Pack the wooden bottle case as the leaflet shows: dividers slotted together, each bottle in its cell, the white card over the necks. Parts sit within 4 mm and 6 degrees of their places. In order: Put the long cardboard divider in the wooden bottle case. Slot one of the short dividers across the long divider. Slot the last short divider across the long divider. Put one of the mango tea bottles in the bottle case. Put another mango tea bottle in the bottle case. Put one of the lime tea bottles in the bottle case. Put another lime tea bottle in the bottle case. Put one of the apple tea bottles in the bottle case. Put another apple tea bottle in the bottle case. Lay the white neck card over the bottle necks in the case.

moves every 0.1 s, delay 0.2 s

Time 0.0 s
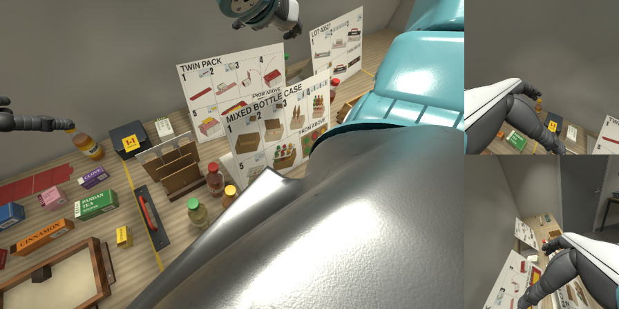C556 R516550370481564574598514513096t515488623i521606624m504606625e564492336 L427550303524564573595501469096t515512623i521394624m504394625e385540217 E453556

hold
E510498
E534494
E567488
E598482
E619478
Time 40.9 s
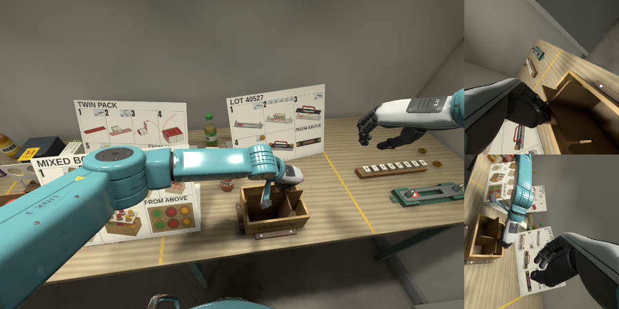C548 R575571328516594530421494561014t515532625i524561625m507561626e634540247 L539631339497596528402503479000t514461625i523448626m506447624e449571304 E500548

L500498500t500501500i500496501m500497500
L500496500t500502500i501493502m500497500
L500487500t500506499i499492499m500493500
L499476500t501504500i500491500m500495501
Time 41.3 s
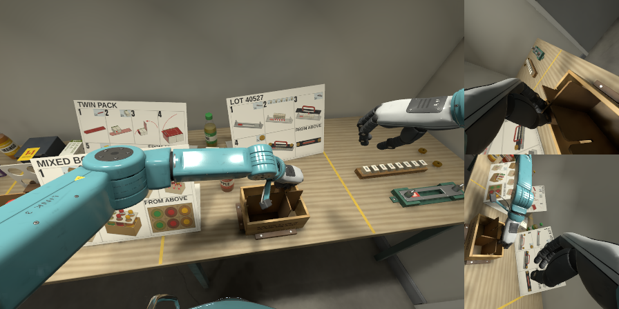C548 R575571328516594530421494561014t515532625i524561625m507561626e634540247 L539631339497596528402503479004t514464625i523446627m506444624e449570304 E500548

L494468500500498500500t501502500i501493500
L485466499500496500500t501500500i501499499
L470470497500494501500
L456475496500491501500
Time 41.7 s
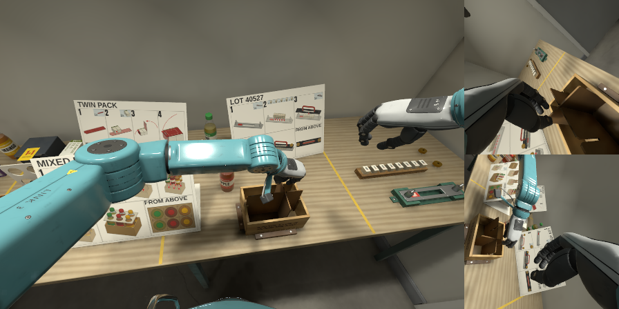C548 R575571328516594530421494561014t515532625i524561625m507561626e634540247 L538622339497596528402503478015t515468625i523437627m506439625e446567306 E500548

L449479495500490500500e453489501
L447480495500489500500
L447481495499489501500
L448481495499489501500
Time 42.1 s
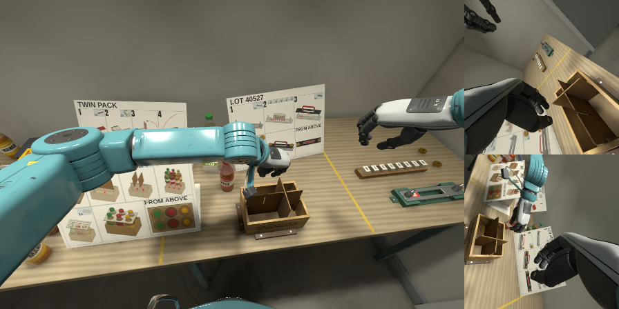C548 R575571328516594530421494561014t515532625i524561625m507561626e634540247 L520610337493596528406503466014t515467625i524439625m506439625e426561307 E500548

L448481495499489501500
L447481495500489501500
L447483494499489501500e457486483
L447485494499488501500
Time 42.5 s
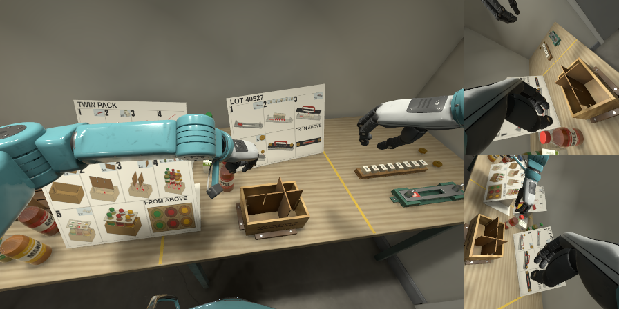C548 R575571328516594530421494561014t515532625i524561625m507561626e634540247 L501603335489596526412503453014t515467625i524439625m506439625e412558304 E500548

L446487495500488501500
L445490495500489501500
L444493495499489500500
L444496495499488501500
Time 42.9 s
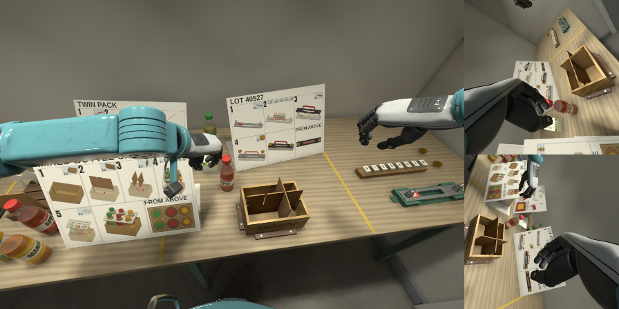C548 R575571328516594530421494561014t515532625i524561625m507561626e634540247 L478596332484596524421502439014t515467625i524439625m506439625e395553295 E500548

L445498495500488501500
L445500495500488501500e468489458
L445500495500488500500
L444500495499488500500
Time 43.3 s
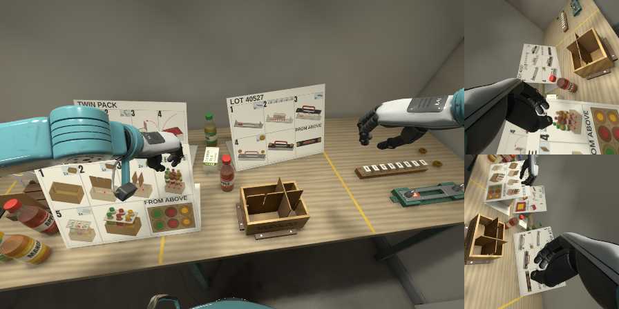C548 R575571328516594530421494561014t515532625i524561625m507561626e634540247 L455594330480596521432501427014t515467625i524439625m506439625e379550280 E500548

L444500494499489501500
L444500495500489501500
L445500495500488501500
L445500495500488501500
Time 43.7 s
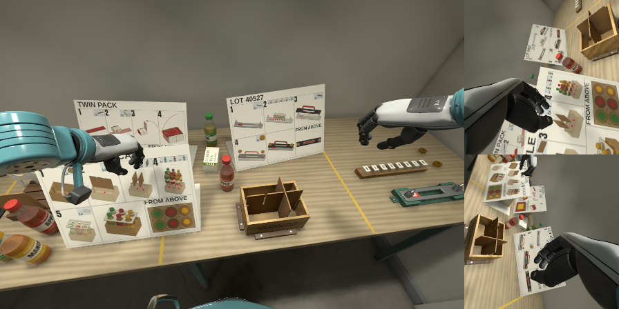C548 R575571328516594530421494561014t515532625i524561625m507561626e634540247 L432594328477596517445501417014t515467625i524439625m506439625e368546261 E500548

L445500495500488500500
L444501495500488500500
L444500495500488501500
L444500495500489501500
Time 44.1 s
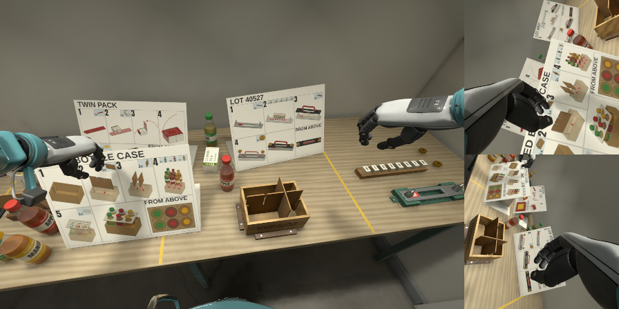C548 R575571328516594530421494561014t515532625i524561625m507561626e634540247 L409594325474596513459501409014t515467625i524439625m506439625e364541243 E500548

L444500495500489501500e501494476
L444500495500488500500e501498478
L444500495500488500500
L444500495500488501500
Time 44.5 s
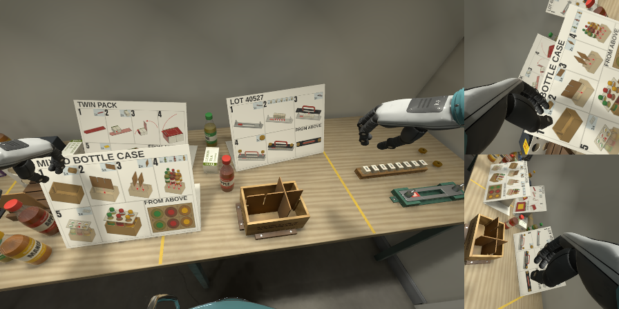C548 R575571328516594530421494561014t515532625i524561625m507561626e634540247 L385594323471595508475500403014t515467625i524439625m506439625e364537230 E500548

L444500495500488501500
L445500495500489501500
L444501495500489501500
L445503496500489500500
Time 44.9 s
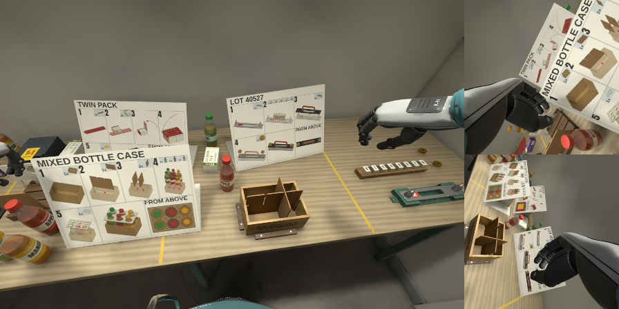C548 R575571328516594530421494561014t515532625i524561625m507561626e634540247 L359594320470595502494500400014t515467625i524439625m506439625e364536224 E500548

L449509500500490500500
L454515503500492501500
L463522506500494501500
L471528508500496501500
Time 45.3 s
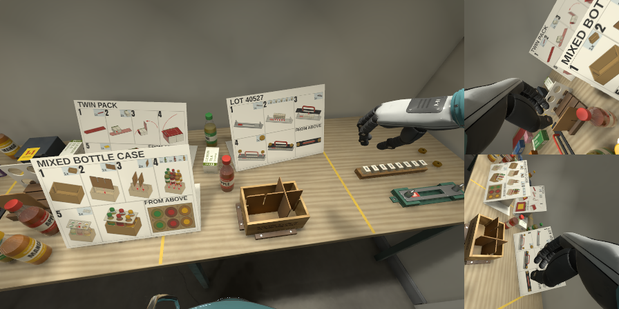C548 R575571328516594530421494561014t515532625i524561625m507561626e634540247 L339596319470595498507500400014t515467625i524439625m506439625e364536226 E500548

L478531510
L482533511
L484534513
L485534513
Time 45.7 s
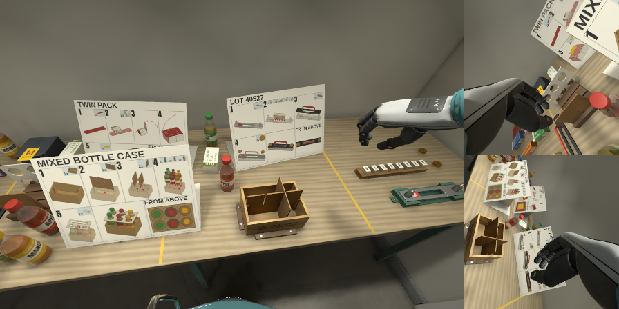C548 R575571328516594530421494561014t515532625i524561625m507561626e634540247 L325608322470595496513500401014t515467625i524439625m506439625e363540237 E500548

L486531511
L488526509
L492515505
L497505502
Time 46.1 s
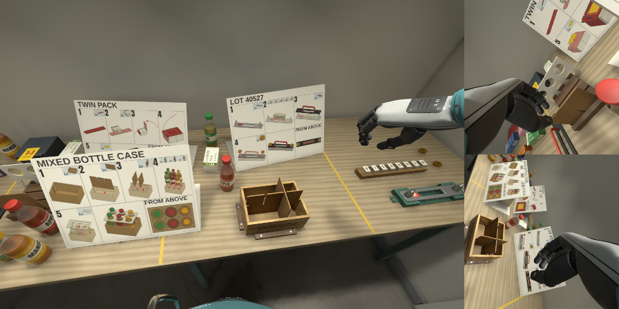C548 R575571328516594530421494561014t515532625i524561625m507561626e634540247 L320620327470595496513500401014t515467625i524439625m506439625e364545245 E500548

hold
hold
hold
L499507500
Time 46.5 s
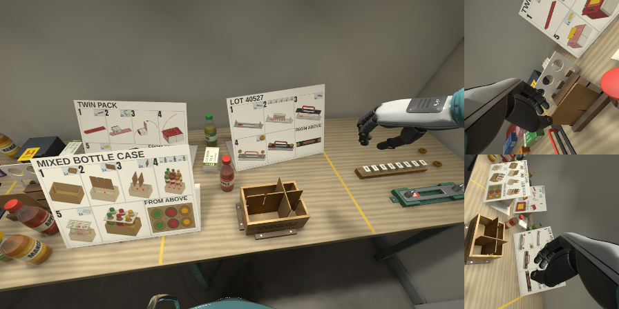C548 R575571328516594530421494561014t515532625i524561625m507561626e634540247 L318624328469595496513500401014t515467625i524439625m506439625e365547249 E500548

L499514499
L500518499
L500516500
L500510500
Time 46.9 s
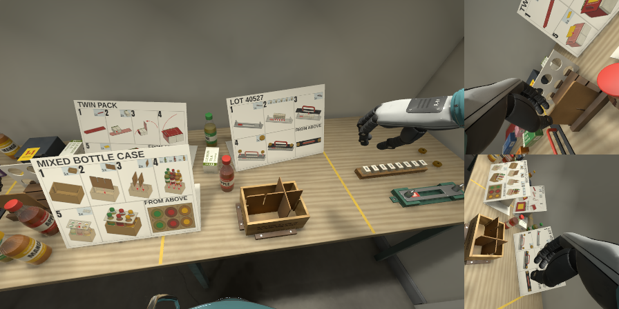C548 R575571328516594530421494561014t515532625i524561625m507561626e634540247 L318627328469595496513500401014t515467625i524439625m506439625e365549250 E500548

hold
hold
hold
Lt500494500i500505500m501505500
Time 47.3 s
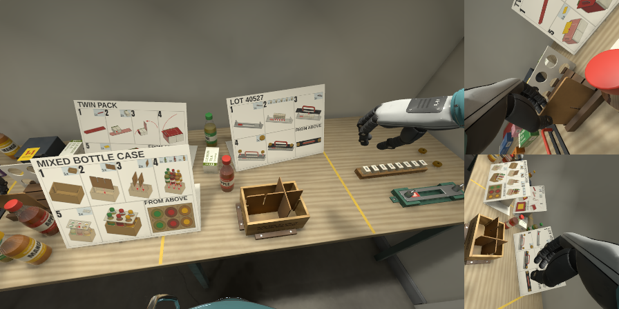C548 R575571328516594530421494561014t515532625i524561625m507561626e634540247 L318631328469595496513500401014t515467625i524439625m506439625e366551252 E500548

hold
Lt500494500i500506500m500505500
Lt500494500i500506500m500506500
Lt500495500i500506500m500506500
Lt500496499i499502499m500501499
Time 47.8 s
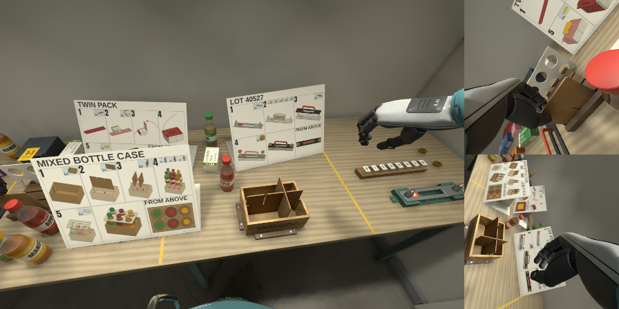C548 R575571328516594530421494561014t515532625i524561625m507561626e634540247 L318631328469595496513500401003t515462625i524444626m507443626e366551252 E500548

Lt500492497i499502498m499501498
Lt501488495i499503498m499503497
L500492500t501488496i499505498m499505498
L500478500i499506498m500506498
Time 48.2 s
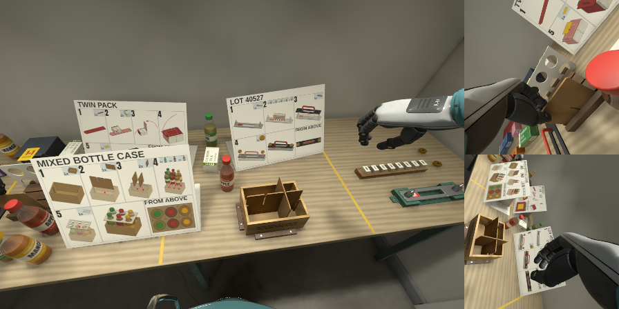C548 R575571328516594530421494561014t515532625i524561625m507561626e634540247 L318631328469595496513500401000t515460625i524446626m507445626e366551252 E500548

L501464500i498507498
L502456498
L504451497
L505447496
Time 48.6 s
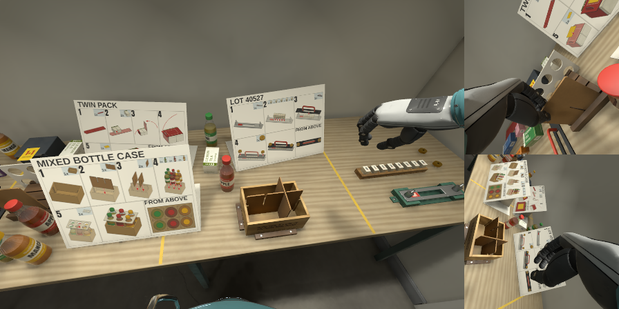C548 R575571328516594530421494561014t515532625i524561625m507561626e634540247 L318623328469595496513500401000t515459625i524446626m507446626e365547248 E500548

L505445496
L505445496
L505445496
L505445496
